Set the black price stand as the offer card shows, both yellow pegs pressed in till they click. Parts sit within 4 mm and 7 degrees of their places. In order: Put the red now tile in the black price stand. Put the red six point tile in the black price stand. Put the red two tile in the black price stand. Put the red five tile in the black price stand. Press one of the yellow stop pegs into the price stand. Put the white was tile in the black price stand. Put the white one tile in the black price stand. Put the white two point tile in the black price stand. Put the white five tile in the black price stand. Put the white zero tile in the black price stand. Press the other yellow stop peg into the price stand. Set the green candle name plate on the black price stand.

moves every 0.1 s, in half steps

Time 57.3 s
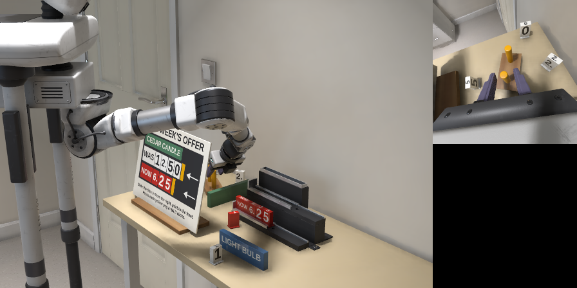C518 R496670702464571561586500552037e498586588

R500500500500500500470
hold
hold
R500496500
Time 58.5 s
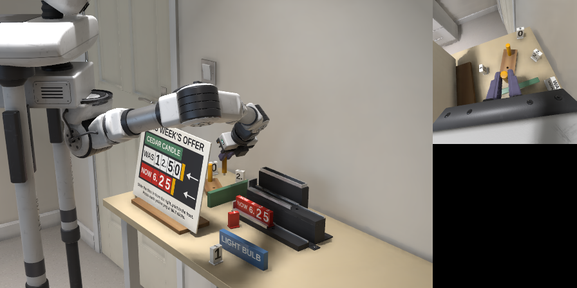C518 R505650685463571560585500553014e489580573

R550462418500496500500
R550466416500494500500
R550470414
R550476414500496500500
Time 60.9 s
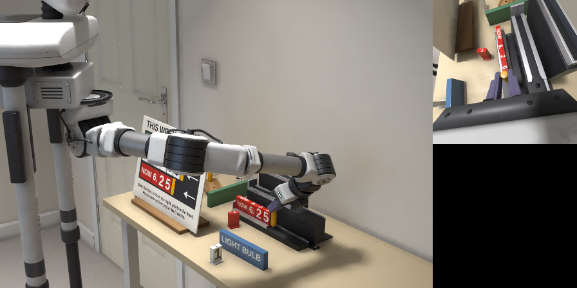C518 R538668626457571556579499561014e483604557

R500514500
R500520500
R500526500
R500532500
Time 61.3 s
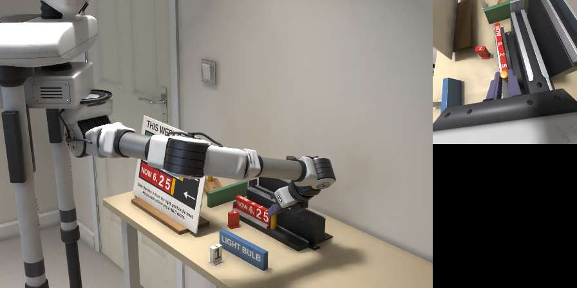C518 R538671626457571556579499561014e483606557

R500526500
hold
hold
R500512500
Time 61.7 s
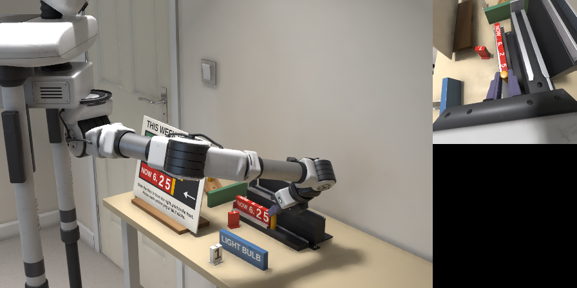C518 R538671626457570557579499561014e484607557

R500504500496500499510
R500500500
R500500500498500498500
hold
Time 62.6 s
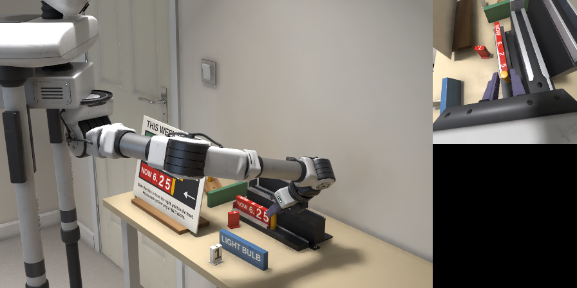C518 R538670626457571556579499561024e483606557

R500454500500500500530
R499432504498500498500e494456499
R498420512493498495500e495440505
R496420530483496490500e498426516
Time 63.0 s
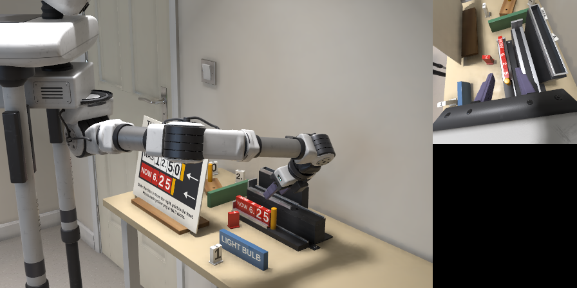C518 R538655628459575552578499562053e482597557

R494428546476492483500e498418526
R492444555473492478500e502426533
R492458561473492476500e508450533
R493470568473490476500e515474534
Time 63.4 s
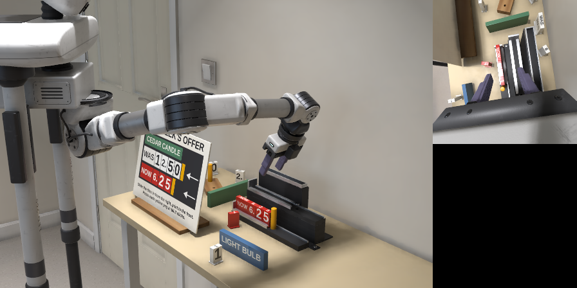C518 R536643640471590533574499567054e483582564

R492478572473490476500e523484539
R492486574473492474500e528492544
R494492576473492474500e533500551
R494498576473492474500e536506559
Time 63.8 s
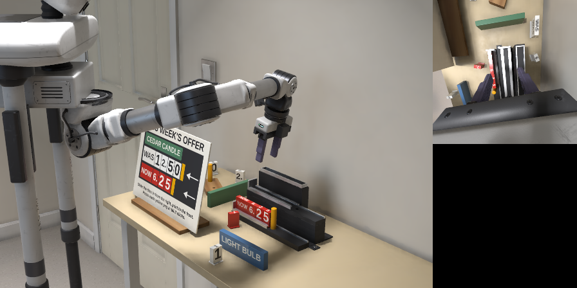C518 R535640657487598513570500572054e489580574

R496504576476492472500e537510566
R496510576476490472500e535506571
R496514576476490472500e531494583
R496520574476492470500e530504589
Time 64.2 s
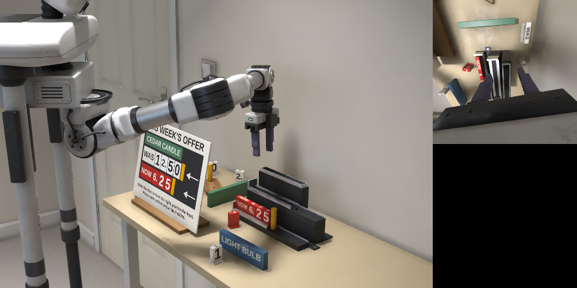C518 R534643674508599494565500576054e497581590

R498526572476492470500e526508590
R500534571478492471500
R501536567478492471500
R502546561478490471500
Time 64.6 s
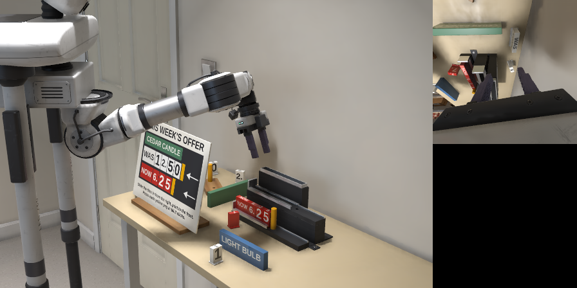C518 R533650689530593478560500580054e501581611

R505556555478490471500
R508566544481492473500
R512572530485494478500
R512566516492496487500
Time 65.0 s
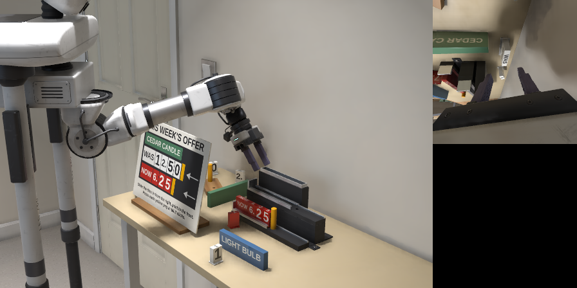C518 R535665697548582468555500583054e502586629

R507554505497498494500
R504530499
hold
hold
hold
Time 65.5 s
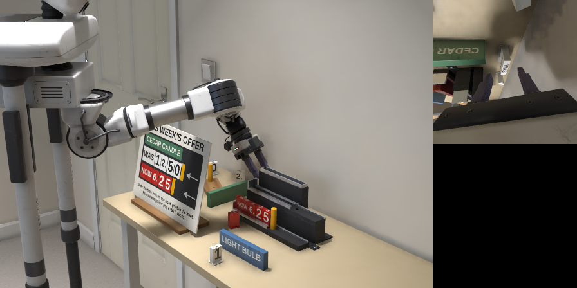C518 R536670697549581468555500583054e502590632

Re495486505
Re488464516
Re480448528
Re473442533
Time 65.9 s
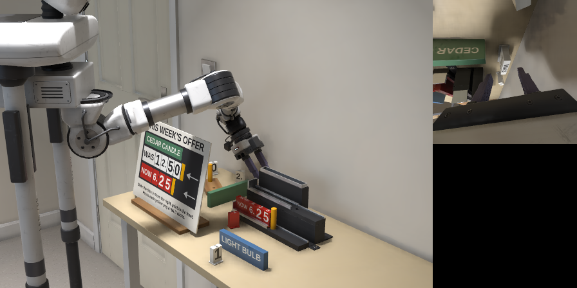C518 R536670697549581468555500584054e500584635

Re471446532
R500500500e471452532
Re481470522
hold
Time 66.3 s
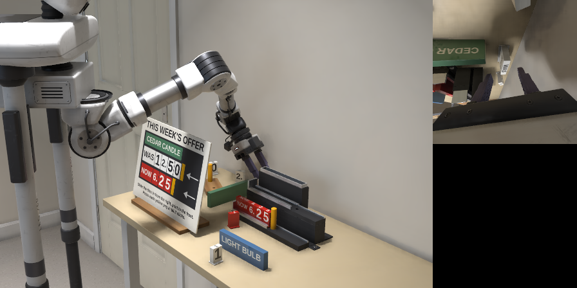C518 R536670697549581468555500584054e494574642

hold
R507520495e511520493
R513540492e522544487
R517546492e526554483
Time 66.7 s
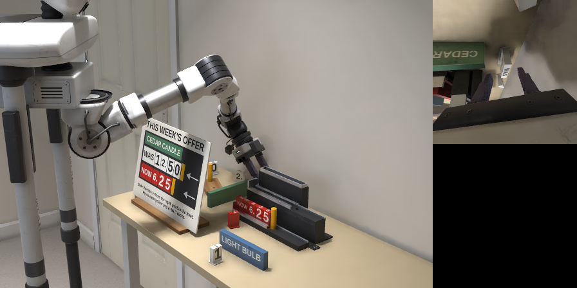C518 R538675697549581468555500584054e497578640

R515538492e523550483
R509528495e516538486
R505518497e511530491
hold
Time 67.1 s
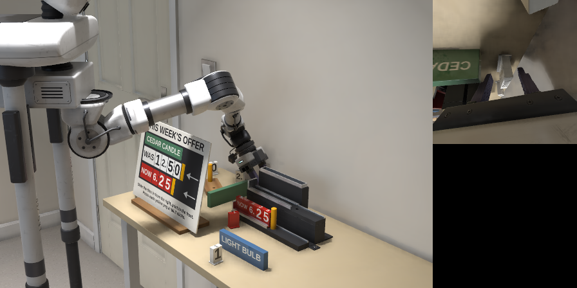C518 R540681695549581468555500584054e500587637

R500502500
hold
R500500500500498500460
R500500500500498500460
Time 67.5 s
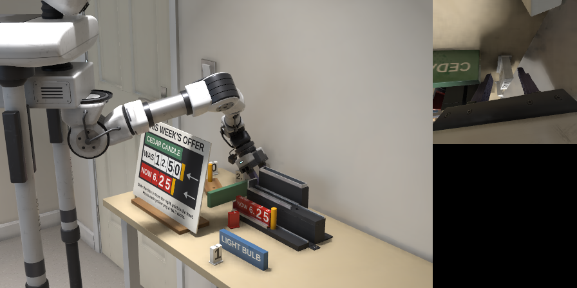C518 R540681695549581468554500584054e501587637

R500500500500500500460
hold
hold
R500500500500500500460
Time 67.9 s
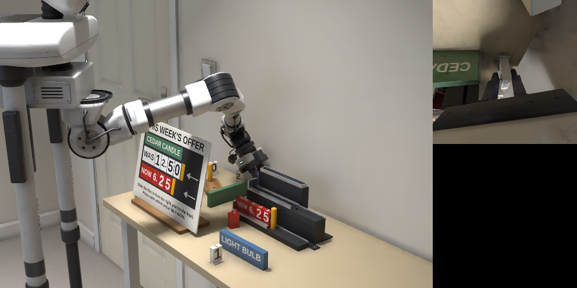C518 R540681695549581468554500584018e501587637

hold
hold
hold
hold
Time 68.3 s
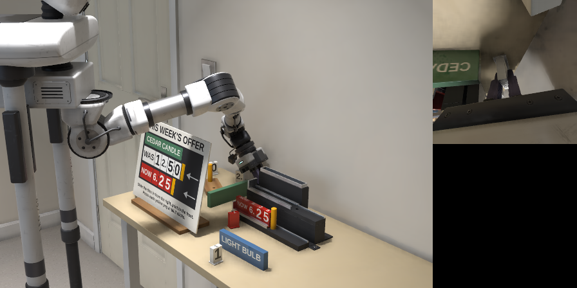C518 R540681695549581468554500584013e501587637

R500490500e501498494
R500470500e504500482
R501448496e504492474
R503430492e503486466
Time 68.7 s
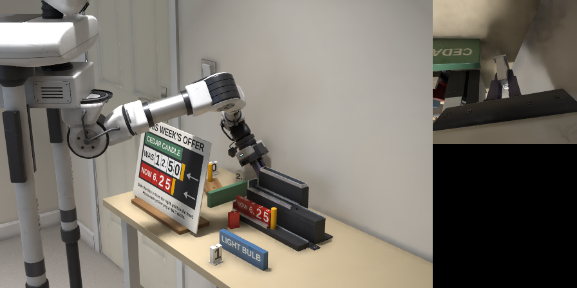C518 R540673695549581468554500584013e501587634

R506418483e499476460
R512410471e499476447
R516412456e498478437
R522420442e498484427
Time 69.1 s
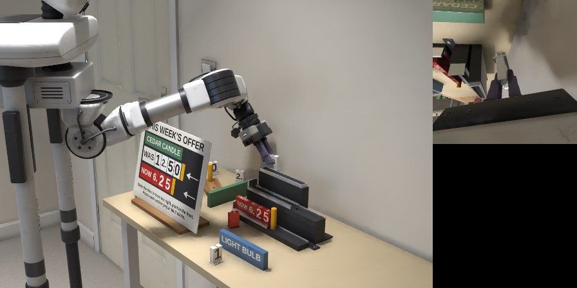C518 R543654687549581468554500584013e501582622

R526430431e496488423
R529440421e488478422
R530452413500504500500e484478425
R531462409500510500500e490504424
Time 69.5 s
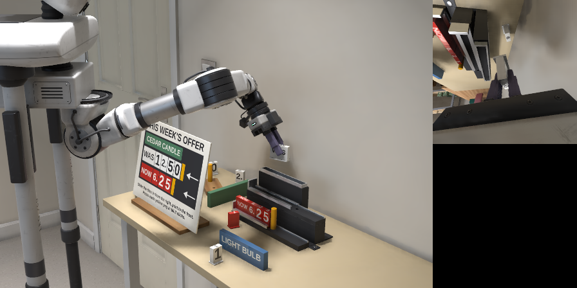C518 R549642670549581467556500583013e499578605

R533472406498514500500e490512428
R533482404498514500500
R532490401500516500500
R530496401500516500500
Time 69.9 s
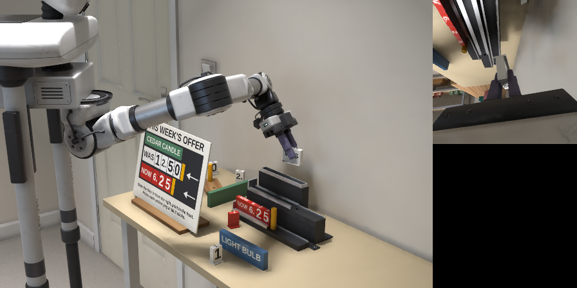C518 R556638648544581462565500576013e495578590

R530508401500516500500
R529518403500516500500
R527530407500516500500
R524544410498516500500
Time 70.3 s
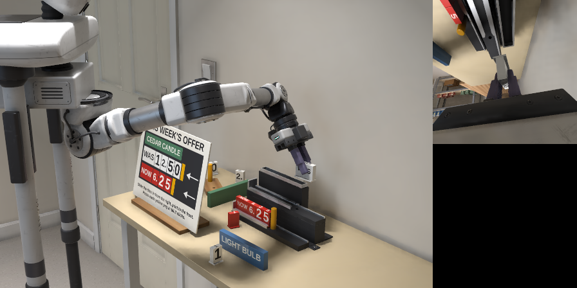C518 R563643627539581457574500567013e491580579

R516558427498514500500
R507568450500512500500
R498566473500508500500e506540485
R493554495500504500500
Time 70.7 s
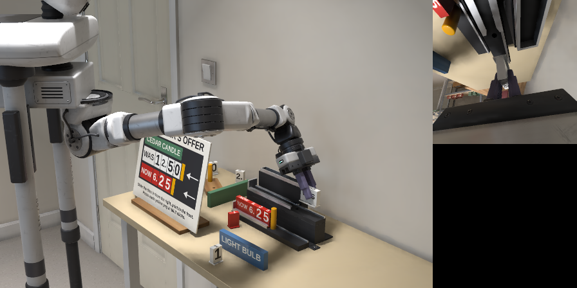C518 R564657617536581453579501561013e491587574

R493536505
R495516505
hold
hold
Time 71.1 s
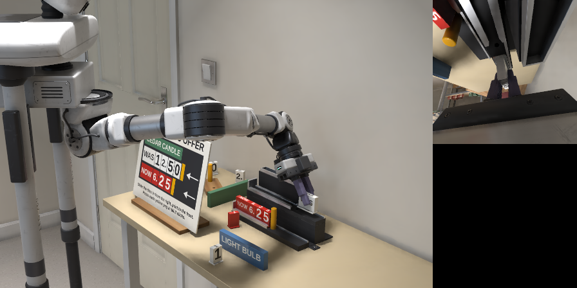C518 R563660618536581453579500561013e492590574

hold
R495510507
R490520513
R490520515
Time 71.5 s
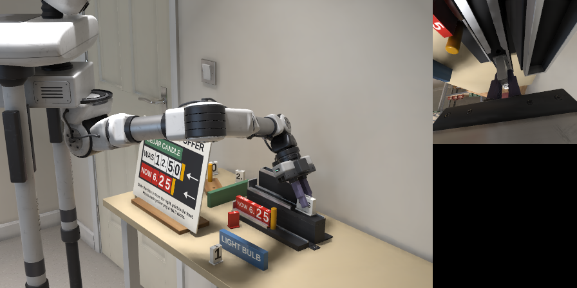C518 R562663620536581453579501561013e493591574

R490512513
R488506515
R488504516
R483504522
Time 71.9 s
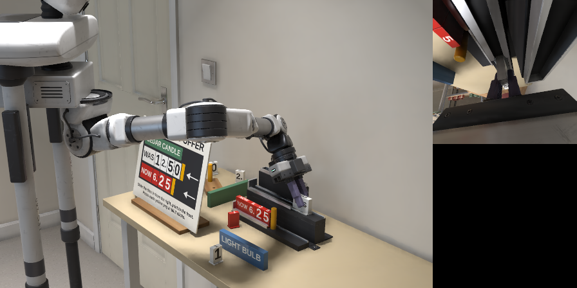C518 R559664623536581453579500561013e494591575

R478504529
R468504540
R461504551
R451504564
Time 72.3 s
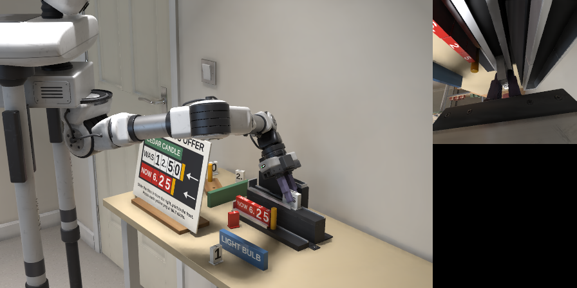C518 R553664631536581453579500561013e496591579

R444504573
R439504576
R439504574
R447504565
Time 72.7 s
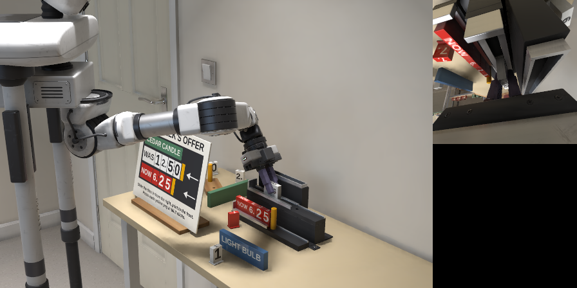C518 R541664647536581454579500561013e500591589

R456504555e509480550
R466504540e505478539
R476504527e504492527
R483504520e504502515
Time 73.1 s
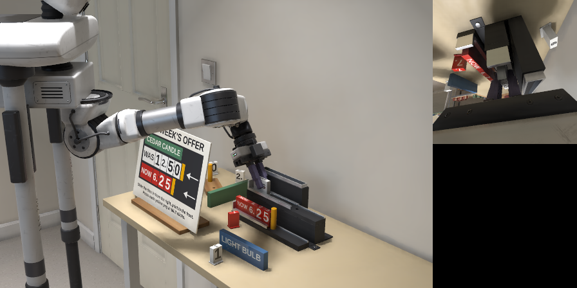C518 R533664657536581454579500561013e501588598

R486504516500500500510
R488504511500500500508
hold
hold
